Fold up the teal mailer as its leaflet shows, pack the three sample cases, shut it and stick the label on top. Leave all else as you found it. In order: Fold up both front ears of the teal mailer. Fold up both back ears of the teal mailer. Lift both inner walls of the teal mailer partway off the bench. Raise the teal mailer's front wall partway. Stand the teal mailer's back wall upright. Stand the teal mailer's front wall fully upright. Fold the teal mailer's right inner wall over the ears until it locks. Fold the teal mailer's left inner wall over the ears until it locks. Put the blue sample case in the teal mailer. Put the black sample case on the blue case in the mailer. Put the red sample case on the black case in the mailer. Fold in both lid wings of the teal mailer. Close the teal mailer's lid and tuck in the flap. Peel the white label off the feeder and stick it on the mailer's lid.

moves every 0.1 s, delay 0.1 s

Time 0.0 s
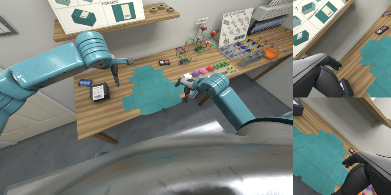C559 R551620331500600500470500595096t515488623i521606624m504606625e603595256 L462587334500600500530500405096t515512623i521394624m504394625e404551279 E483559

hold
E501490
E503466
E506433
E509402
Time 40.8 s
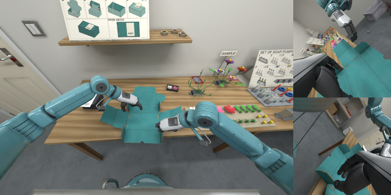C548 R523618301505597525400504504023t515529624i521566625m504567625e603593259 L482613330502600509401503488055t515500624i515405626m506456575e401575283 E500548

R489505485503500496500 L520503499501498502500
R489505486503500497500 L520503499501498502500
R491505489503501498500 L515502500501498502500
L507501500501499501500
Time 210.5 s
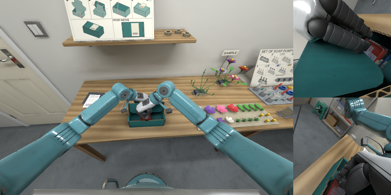C548 R496622323500600500400500491000t510542620i521547625m504550626e571592283 L492626354493590542401500483050t515486624i522421625m504421625e423591281 E500548

R501498484
hold
R500501499499500500500
R500501500 Li500501500
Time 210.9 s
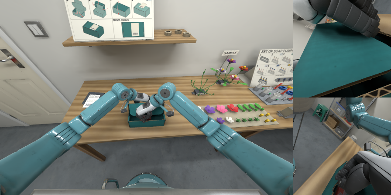C548 R496621318500600496400500491000t510542620i521547625m503550626e572593281 L492626354493590542401500483050t515486624i522421625m504421625e423591281 E500548

Lt503500500
R500501500
R499503500500501500500e497504497
R498505499500502500500 Li499500500
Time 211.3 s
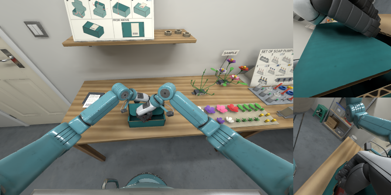C548 R496622318500600495400500492000t510542620i521547625m503550626e571593281 L492626354493590542401500483050t515486624i521421625m504421625e423591281 E500548

R497505499500502500500
R498505499
R499504499499501499500
Rm500501500 Li501500500
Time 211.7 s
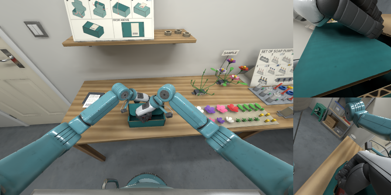C548 R495623318500600496400500494000t510541620i521547625m504549624e571594280 L492626354493590542401500483050t515486624i520421625m504421625e423591281 E500548

hold
Rm499501501
Rt500499500m499501501 L500500500499500499500
Rm499502501 L500492503493501499500
L500481506487502498500t502500500
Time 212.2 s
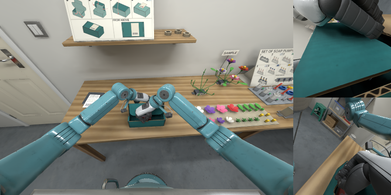C548 R495623317500600495400500494000t510540620i521547624m503548624e571594280 L492625354494592539401500484050t517486624i521421625m504421625e423589282 E500548

L501471505486502498500
L502467500487502498500t498500500
L502463495488503498500
L502461491489503498500t498500500
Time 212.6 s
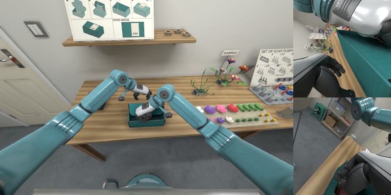C548 R495623317500600495400500494000t510540620i521547624m503548624e571594280 L492612353498598521401500487050t516486624i521421625m504421625e426581290 E500548

Rt500499500 L502462486490503499500
L502467480490502499500
Rm499503502 L502479471492501499500
L502493465495501500500
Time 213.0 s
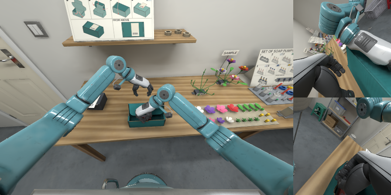C548 R495623317500600495400500494000t510540619i521547624m503548624e570594280 L494599344500600508400501490050t515486624i521421625m504421625e425577293 E500548

L501507475497500500500
L500514491
L500517500499500500500
L500516501
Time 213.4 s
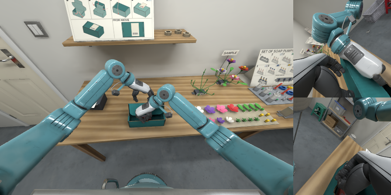C548 R495623317500600495400500494000t510540619i521547624m503548624e571594280 L494603338500600505400500490050t515486624i521421625m504421625e423581289 E500548

R500503500501500500500 L500515500
R500504500502500500500 L500515500
R500504500504500500500 L500514500i500499500
R500504499506500501500 L500513499
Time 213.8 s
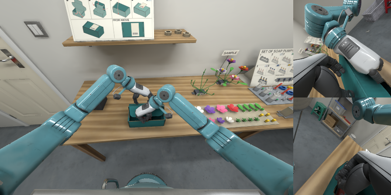C548 R495623317500600499400500494000t510540619i521547624m503548624e571594280 L494608338500600505400501490050t515486624i521421625m504421625e423583288 E500548

R500504499507500501500 L500511499
R500504499508500500500t501499500m499504502 L500510499
R500505499508500500500 L500509499
R500504500507500500500 L500508499
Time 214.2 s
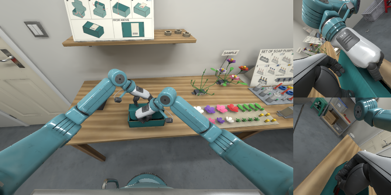C548 R495623317499599510400500494000t511539619i521547624m503547623e574596277 L494612337500600505400501490050t515486624i521420625m504421625e423585286 E500548

R501504500504500500500 L500505500
hold
hold
R500499500501500500500 Li500500501
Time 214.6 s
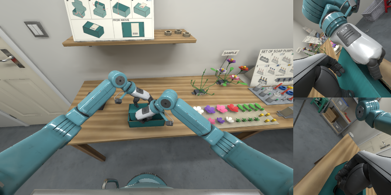C548 R495623317499599514400500494000t511539619i521547624m503548623e575597276 L494613337500600505400501490050t515486624i521420625m504421625e423585286 E500548

R500494498502500500500t500495501i500506501m499508503
R501491490502500500500t500486502i501515502m498514503
R504489482502500500500t501483502i500521501m500518501 L500501500
R514488479503501500500t501487502i500518500m501515500 L500506499
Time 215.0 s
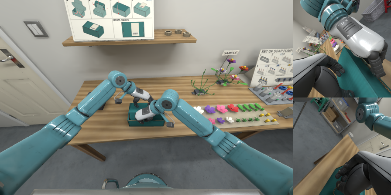C548 R496620313499599517400500494017t511528621i521558626m501562627e577597275 L494613337500600505400501490051t515486624i521420626m504421625e423585286 E500548

R527487482504501500500t502494501i500511499 L500511498i501501500
R539487487505502500500t502499501m501503499 L500514498i501501499
R546487492505502501500t502500501 L500514498
R549490499503504502500t501501501 L500513498
